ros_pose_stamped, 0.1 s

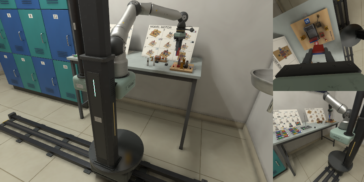R 529 -291 915, -1 0 -100, -96 28 1, 40. Base. Camera -733 -447 1141, 83 33 -44, 38 -92 2
pose: {position: {x: 0.5289, y: -0.2910, z: 0.9152}, orientation: {x: 0.601, y: -0.799, z: -0.006, w: 0.004}}
gripper: {position: 0.0395}
base: {forward: 0.0000, left: 0.0000, turn_left: 0.000}

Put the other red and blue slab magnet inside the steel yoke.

pose: {position: {x: 0.5396, y: -0.3415, z: 0.9092}, orientation: {x: 0.669, y: -0.744, z: -0.001, w: 0.004}}
gripper: {position: 0.0000}
base: {forward: 0.0000, left: 0.0002, turn_left: 0.000}
